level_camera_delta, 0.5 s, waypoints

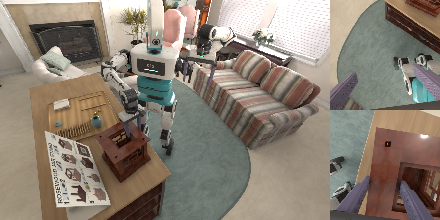R -142 706 583, 0 100 0, -72 0 -69, 67. L 206 450 756, 0 100 0, -97 0 25, 128. Base. Camera 1716, 4 67 74, 100 -6 0

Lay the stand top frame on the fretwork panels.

R500510500499500501490 L500500500 B500500500
